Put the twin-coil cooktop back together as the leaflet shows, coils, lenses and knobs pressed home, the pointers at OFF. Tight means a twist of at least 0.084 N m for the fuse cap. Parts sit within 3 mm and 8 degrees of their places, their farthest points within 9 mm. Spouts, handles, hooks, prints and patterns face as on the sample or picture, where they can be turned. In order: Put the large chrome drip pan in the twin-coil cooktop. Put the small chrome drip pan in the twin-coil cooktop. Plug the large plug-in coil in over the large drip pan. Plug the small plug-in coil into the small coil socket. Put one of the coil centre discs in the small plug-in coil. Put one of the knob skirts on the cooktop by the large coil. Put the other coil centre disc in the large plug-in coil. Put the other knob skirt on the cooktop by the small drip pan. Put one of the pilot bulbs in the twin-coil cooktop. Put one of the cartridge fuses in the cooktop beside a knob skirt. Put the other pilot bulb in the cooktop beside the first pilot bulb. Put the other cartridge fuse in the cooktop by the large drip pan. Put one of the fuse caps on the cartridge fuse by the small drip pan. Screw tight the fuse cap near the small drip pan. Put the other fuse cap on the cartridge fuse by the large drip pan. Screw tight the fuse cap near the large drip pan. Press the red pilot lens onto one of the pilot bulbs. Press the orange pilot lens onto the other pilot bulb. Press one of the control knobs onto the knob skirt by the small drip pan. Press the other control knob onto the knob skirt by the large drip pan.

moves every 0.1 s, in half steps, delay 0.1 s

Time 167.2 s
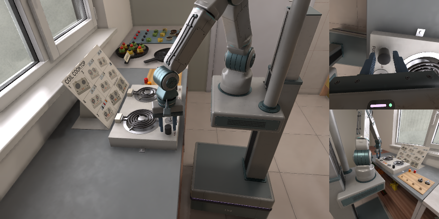C536 R501645414500600500402500480039e553525449

R500498500500398500500
R500498500500398500500
R502500502500398500500
R502500502500398498500
R500500500500398500500
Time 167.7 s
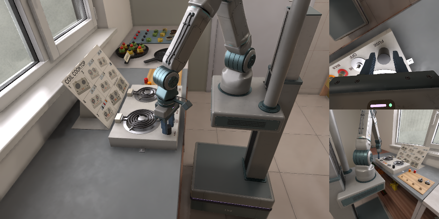C536 R501645414500600500458500409039e548524454

R500500500500398500500
R500500500500402500500
R500500502500426500500
R500500502500456500485
R502500500500482500500
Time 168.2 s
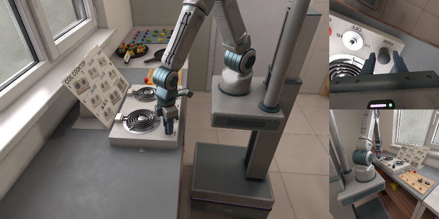C536 R501645414500600500541500409039e543524460

R500500500500504500500
R500500500500536500500
R500500500500566500500
R500500500500590500500
R500500500500602500500
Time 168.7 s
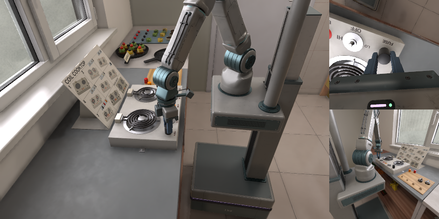C536 R501645414500600500525500403028e544524459

R500500500500606500500
R500500500500608500500
R500500500500608500500e524502472
R500500500500608500500
R500500500500608500500
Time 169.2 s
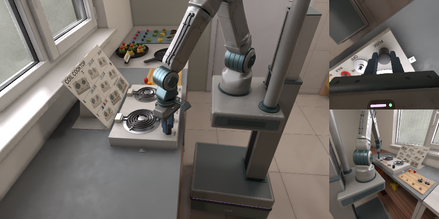C536 R501645414500600500435500424028e550524452

R500500500500608500500
R500500500500608500500
R500500500500608500500
R500500500500606500500
R500500500500606500500
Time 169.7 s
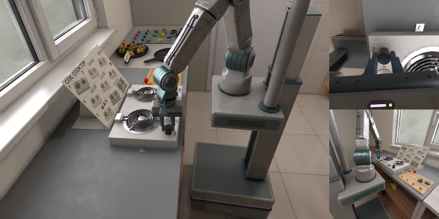C536 R501645414500600500401500512028e555525446

R500500500500608500500
R500500500500602500500e527512469
R500500500500564500500
R500500500500524500500
hold
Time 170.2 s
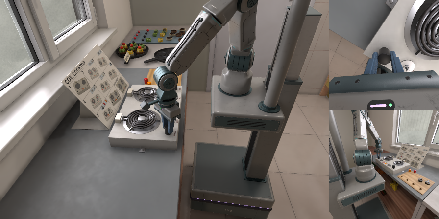C536 R501645414500600500444500583028e561528439

hold
R500500500500472500512
R500500500500444500500
R500500502500418500500
R500500500500400500500
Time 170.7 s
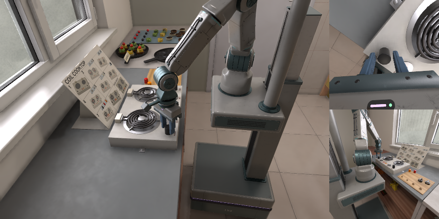C536 R501645414500600500430500572040e560527440

R500500500500392500500
R502500500500392500500
R502498500498392500500
R500498500498390500500
R500500502500390500500
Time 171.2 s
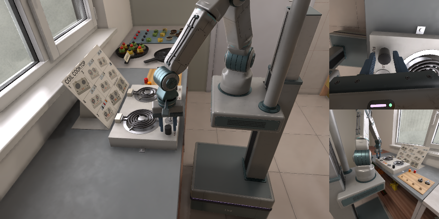C536 R501645414500600500401500485040e554525447

R502500500500392500500
R502500500500392500500
R500500502500390500500
R500500502500390500500
R500500500500392500500
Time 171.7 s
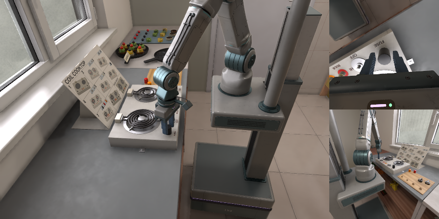C536 R501645414500600500459500409040e549524454

R500500500500392500500
R500500500500396500500
R500500500500422500500
R500500500500454500484
hold
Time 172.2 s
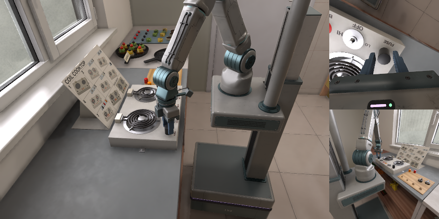C536 R501645414500600500546500411040e544524459

R500500500500504500500
R500500500500536500500
R500500500500568500500
R500500500500594500500
R500500500500606500500
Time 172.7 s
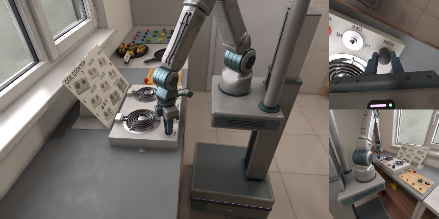C536 R501645414500600500531500405028e545524458

R500500500500610500500
R500500500500612498500
R500500500500612498500
R500500500500612500500
R500500500500612500500e527504469
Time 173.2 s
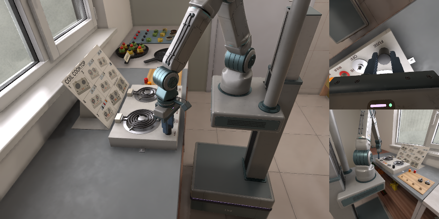C536 R501645414500600500437500422028e550524452

R500500500500612500500
R500500500500612500500
R500500500500612500500
R500500500500612500500
R500500502500608500500
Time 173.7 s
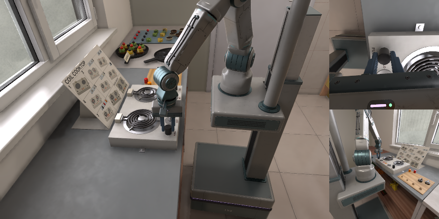C536 R501646414500600500401500513028e556526445

R500500502500590500500
R500500502500568500500
R500500500500538500500
hold
hold
